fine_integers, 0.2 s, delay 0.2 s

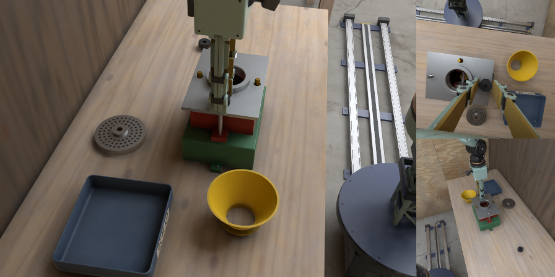R 639 364 1011, 0 0 -100, 1 100 0, 44. Camera 543 1009 1555, 13 -69 -72, -98 -19 1
63940,36351,101089,194,31409,13,4448

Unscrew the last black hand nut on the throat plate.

63947,36351,101031,10105,29739,3,4453
